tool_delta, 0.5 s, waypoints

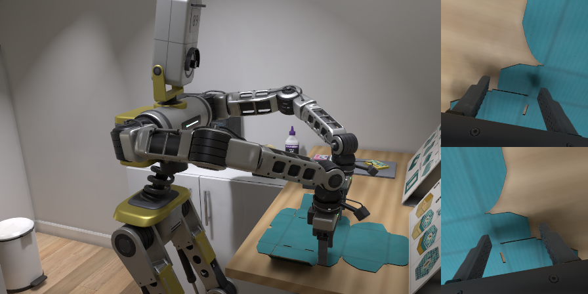R 241 560 890, 2 100 5, -41 5 -91, 69. L 339 560 1109, -3 100 -4, -41 -5 -91, 69. Base. Camera 1450, -1 29 96, 100 4 0

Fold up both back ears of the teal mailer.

R502496512500501500500 L503503512501501500500 B500500500
